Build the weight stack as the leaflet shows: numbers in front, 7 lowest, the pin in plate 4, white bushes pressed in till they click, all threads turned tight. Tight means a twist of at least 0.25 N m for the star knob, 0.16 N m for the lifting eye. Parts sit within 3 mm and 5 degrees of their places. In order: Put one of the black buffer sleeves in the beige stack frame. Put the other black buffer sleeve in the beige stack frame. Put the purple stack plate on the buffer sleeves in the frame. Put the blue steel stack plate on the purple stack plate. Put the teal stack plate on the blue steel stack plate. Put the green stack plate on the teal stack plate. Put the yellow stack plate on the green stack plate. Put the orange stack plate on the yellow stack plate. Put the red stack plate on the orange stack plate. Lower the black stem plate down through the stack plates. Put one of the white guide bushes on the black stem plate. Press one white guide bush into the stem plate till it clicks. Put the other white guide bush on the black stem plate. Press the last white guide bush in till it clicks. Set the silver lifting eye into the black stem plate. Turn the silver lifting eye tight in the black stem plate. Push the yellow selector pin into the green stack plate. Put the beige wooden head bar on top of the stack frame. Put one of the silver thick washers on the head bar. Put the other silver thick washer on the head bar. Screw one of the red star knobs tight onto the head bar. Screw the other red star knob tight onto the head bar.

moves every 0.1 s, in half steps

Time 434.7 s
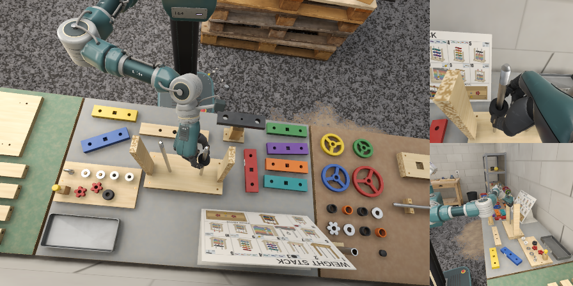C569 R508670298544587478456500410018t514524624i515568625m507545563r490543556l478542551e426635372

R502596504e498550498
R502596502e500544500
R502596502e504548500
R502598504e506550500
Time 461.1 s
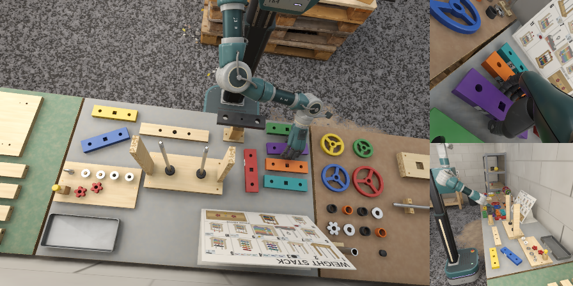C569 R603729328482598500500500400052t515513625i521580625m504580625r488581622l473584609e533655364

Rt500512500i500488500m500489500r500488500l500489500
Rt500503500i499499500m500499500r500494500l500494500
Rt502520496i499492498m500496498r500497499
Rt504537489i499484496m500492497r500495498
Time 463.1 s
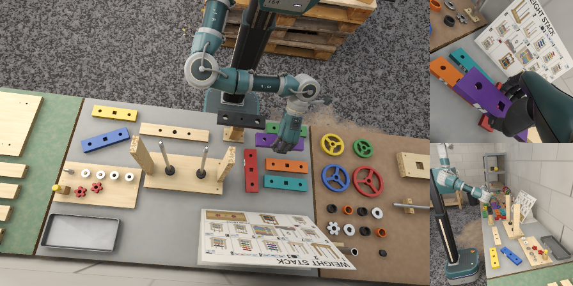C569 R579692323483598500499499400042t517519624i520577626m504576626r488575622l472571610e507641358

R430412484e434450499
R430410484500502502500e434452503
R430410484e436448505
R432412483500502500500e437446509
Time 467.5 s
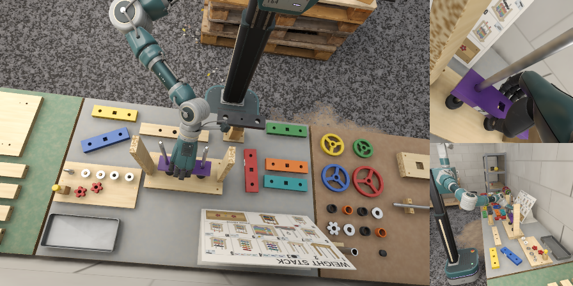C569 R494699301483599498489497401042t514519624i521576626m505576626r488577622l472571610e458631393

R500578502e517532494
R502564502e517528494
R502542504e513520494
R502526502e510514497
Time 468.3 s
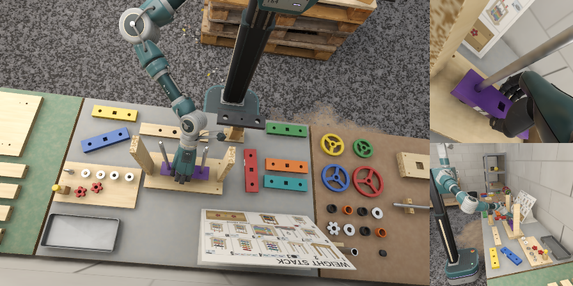C569 R494716301484599498488496401042t514519624i521576626m505576626r488577622l472571610e462639392

hold
hold
R502500502t504533490i499481496m500488496r500495499
Rt501512498i500494499m500496499r500498500
Rt500499500i500501500m500501500r500501500l500501500
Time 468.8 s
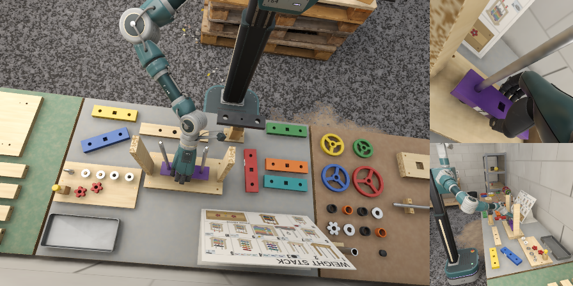C569 R494716301484599498488496401043t514518624i521576626m504576626r488577622l472571610e462639392

Rt500499500i500501500m500501500r500502500l500502500
Rt500499500i500502500m500502500r500502500l500503500
Rt500499500i500502500m500503500r500503500l500503500
Rt501495500i500505500m500505500r500505500l500507500
Rt501492500i500507500m500507500r500507500l500511500
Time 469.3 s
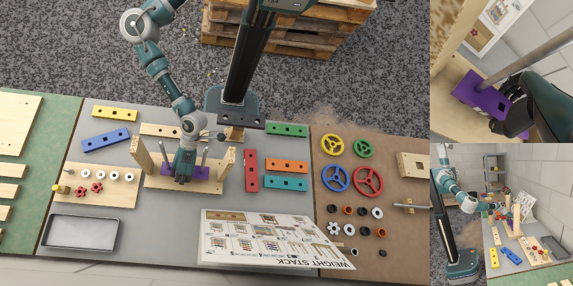C569 R494716301484599498488496401051t514514624i522580626m504581626r488581622l472576610e462639392

Rt501495500i500504500m500503500r500504500
Rt500499500i500501500r500500499
R500496504
R500482504m500499499r500499500
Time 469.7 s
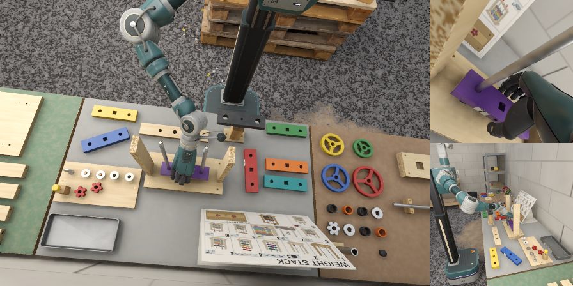C569 R494716301484599498488497401059t515510624i522584626m504584626r488584621l472585610e462639392

R501466506t500501500
R508452519
R514446539
R519438560
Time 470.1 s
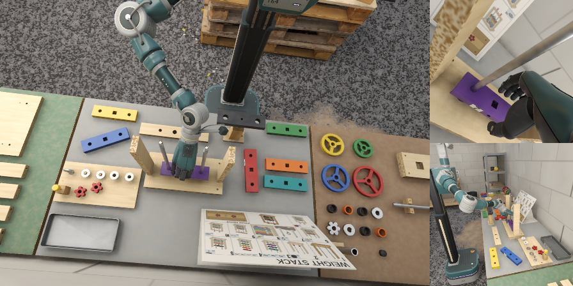C569 R495707305484599498488496401058t515510624i522583626m504583625r488584622l472585610e459636395

R514436575l500501500e462462542
R491446581500498500500e458452557
R465460580
R438478573
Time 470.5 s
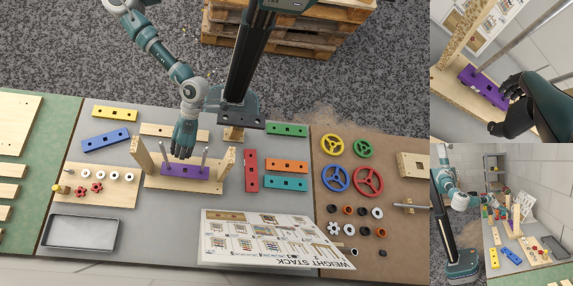C569 R494696319484599497489495401058t515510624i522583626m504583625r488584622l472586610e450627407

R420492563
R409502552502496500500
R406508543500490500500
R403516531500486500500
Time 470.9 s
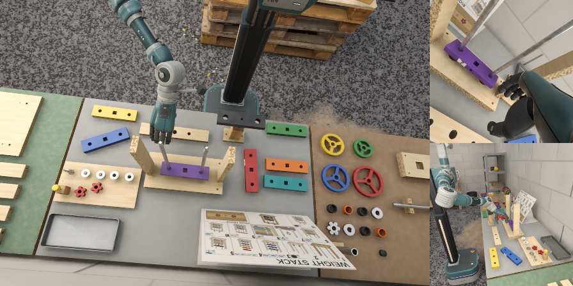C569 R474695332484599497492496400058t515510624i522583626m504583625r488584622l472586610e444615423

R401520519502482500500
R401526511502480502500
R404526507500478502500
R414524505500480502500
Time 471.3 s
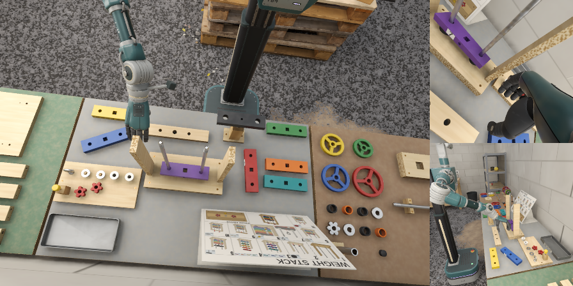C569 R453701335484599497507498400058t515510624i522583626m504583625r488584622l472586610e443610429

R426518502500484502500
R436518503500486502500
R440518503500486502500
R440518505500486502500
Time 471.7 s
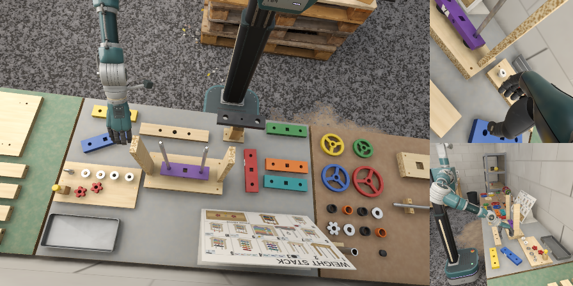C569 R440704336484599496517498401058t515510624i522583626m504583625r488584622l472586610e443611428

R442516504500486502500
R438518505500484502500
R426522504500482502500
R424530502500482502500
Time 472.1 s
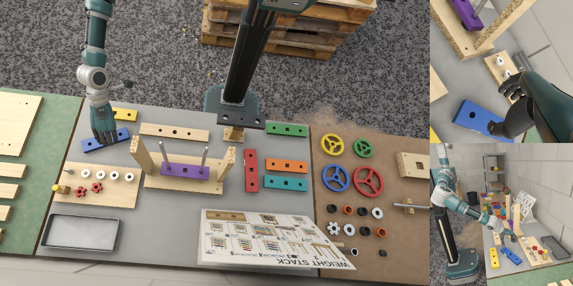C569 R423709336484599494529499404058t515510624i522583626m504583625r488584622l472586610e444616425

R438542503500484502500
R462548502500488502500
R484542502
R496530502
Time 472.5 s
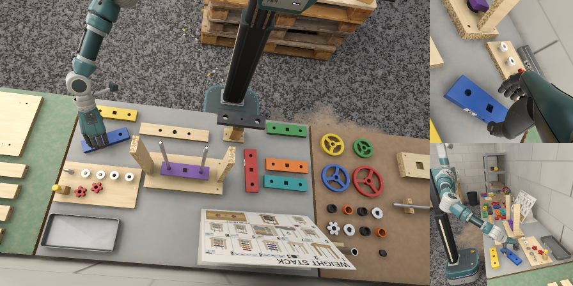C569 R413719337484599493537500407058t515510624i522583626m504583625r488584622l472586610e448627418

hold
hold
hold
hold
R504498502
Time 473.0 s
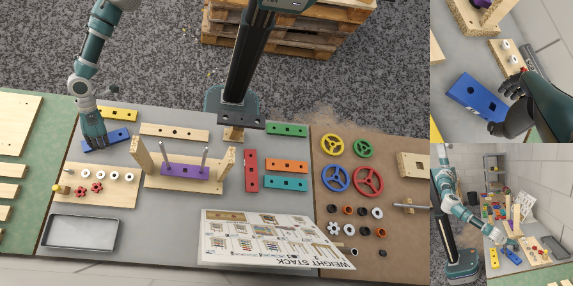C569 R413721337484598493537500407058t515510624i522583626m504583625r488584622l472586610e448629418

R506496501
hold
hold
hold
R504510504
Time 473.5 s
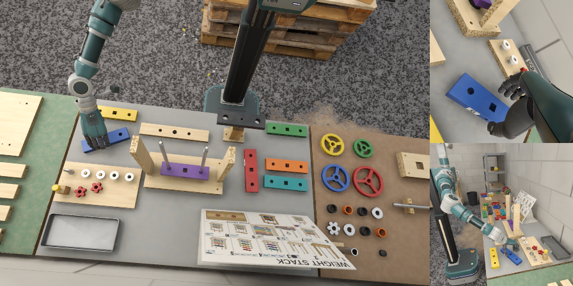C569 R413720337484598493537500407058t515510624i522583626m504583625r488584622l472586610e448628418

R508524503
R508530503
R504526502500498500500
R502516502
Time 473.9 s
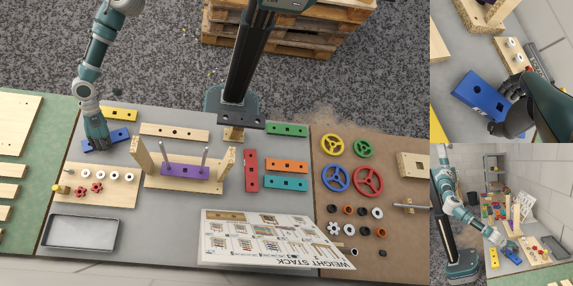C569 R414726337484598493538500407058t515510624i522583626m504583625r488584622l472586610e450633416

hold
hold
Rt500503500i499498500m500498500r500497500l500499500
Rt500508500i499492500m500492500r500492500l500493500
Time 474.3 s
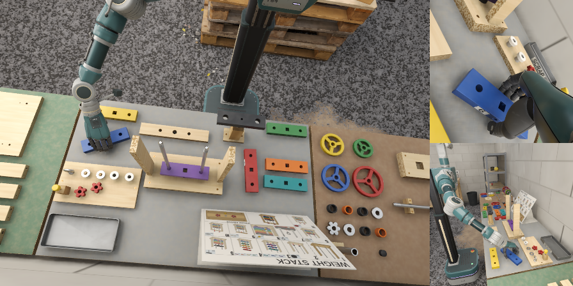C569 R414727337484599493538500408055t515512624i521582626m504582625r488582622l472585610e451634415

Rt500512500i500488500m500488500r500488500l500490500
Rt500511500i500488500m500488500r500489500l500490499
Rt501506499i500497499m500499499r500498499l500496499
Rt502525494i499490497m500497498r500496499
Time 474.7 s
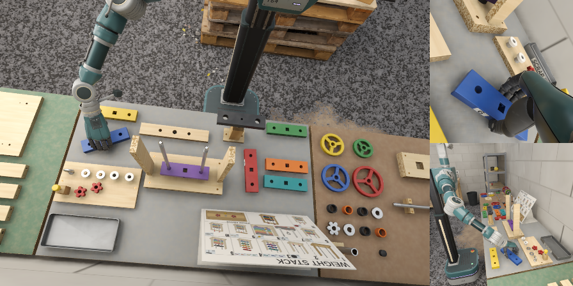C569 R414727336484598493538500408046t515515625i521576626m504576625r488576622l472575609e451634415

Rt504542486i499482495m500493497r500494498l500501500
Rt505544484i500477494m500489497r500494499
Rt506543483i500474493m500485496r500493498l500499500
Rl500497500
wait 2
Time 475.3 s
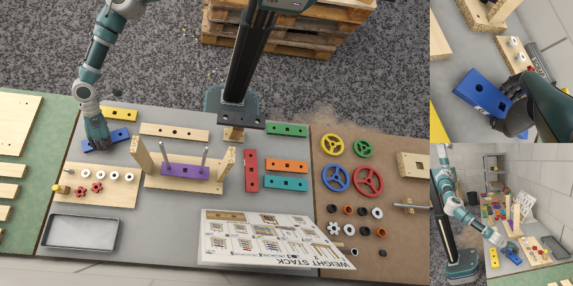C569 R414727337484598493539499408043t514519624i521577625m504577625r487577621l472573609e451634415

hold
R502476502
R502456502
R504434498
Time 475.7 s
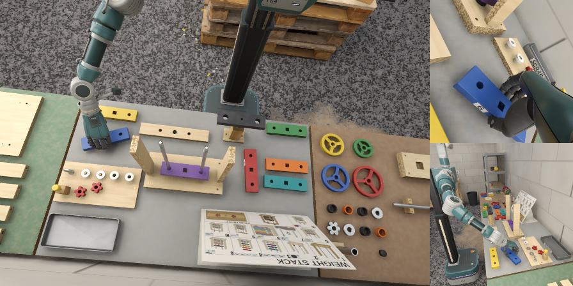C569 R414725337484599494539500408042t518519624i521577625m504576625r487575621l472572609e449631417

R512414497498502500500
R529402493498504500500t500543483i499473493r501495500
R541396485498506500500
R550392480500506500500
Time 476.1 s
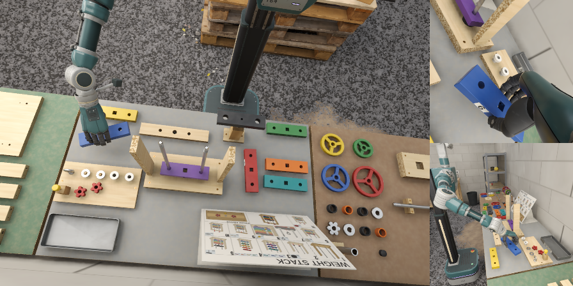C569 R420705334484598493536500407042t518519624i521577626m504576625r487575622l472572609e445618424

R552390478500506500500
R554388480500506498500t499542483r501494499
R556390482500506498500
R554390480500508500500
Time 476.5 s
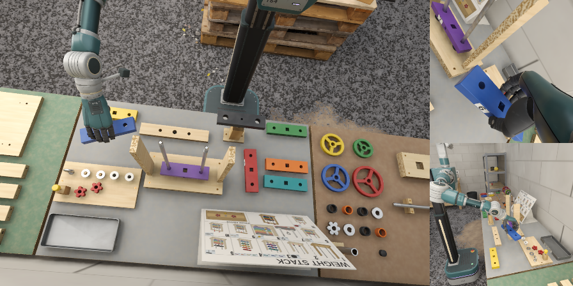C569 R431684330484598494532500405042t517519624i521577626m504577625r488575622l472572609e443608429

R554390480500508500500
R554390480500506498500
R556390480500506498500
R556392482500508500500
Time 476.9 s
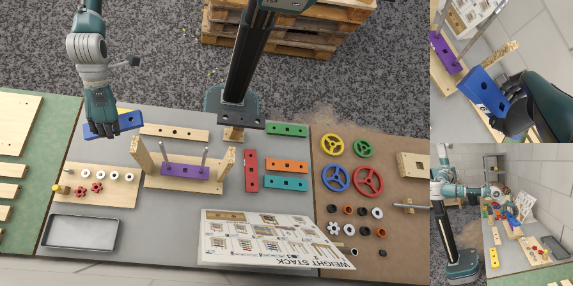C569 R442663325484599495526500404042t516520624i521577626m504577626r488573621l472572609e443604431

R558392480498508500500
R564398477498508500500
R573406472500510500500t501542484m501484495r500496499
R585420466500512500500
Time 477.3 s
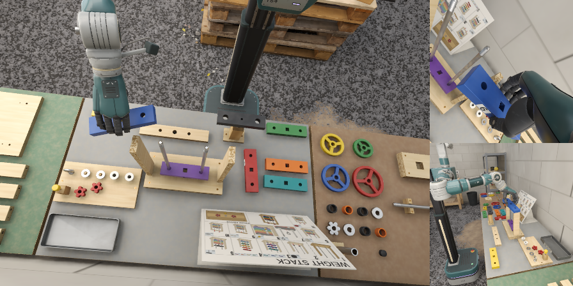C569 R455644319483599496519500402042t515520624i521577626m504577626r488573621l472572609e443605426

R590430462500514500500
R598444461500516500500e513514418
R604456458500518500500
R606466456500520500500
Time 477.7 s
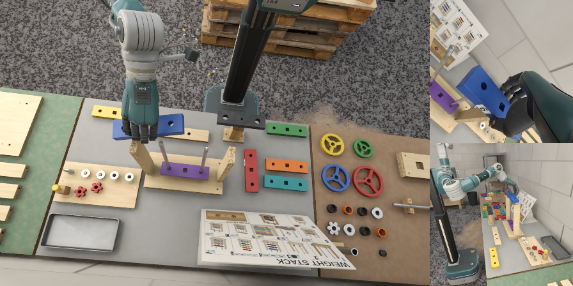C569 R475635310483599499506500400042t515520624i521577626m505577626r488573621l472572609e446609409

R604474456500520500500
R594482461500518500500
R579488469500514500500
R550502482498508500500
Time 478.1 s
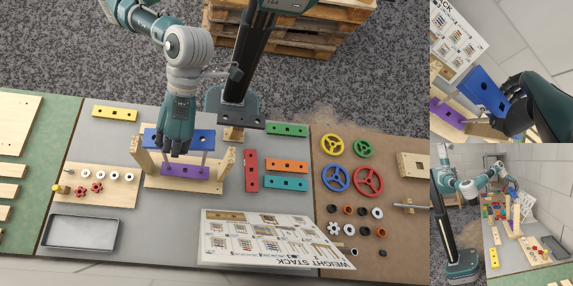C569 R493634302484599501494500400042t515520624i521577626m505577626r488573621l472572609e454611389

R525514493498504500500
R508512501
R504498504500500500500
R506492503
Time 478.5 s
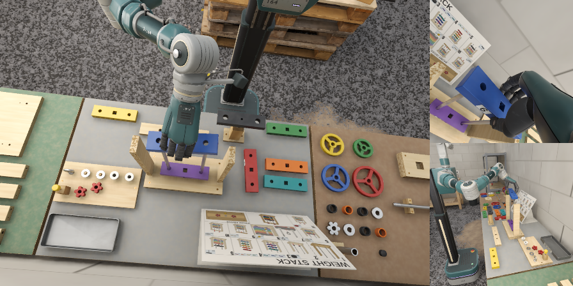C569 R494637301483599501493500400042t514520624i521577626m505577626r488573621l472572609e455613387

hold
hold
R506488503498500504500
R508488503497500510500
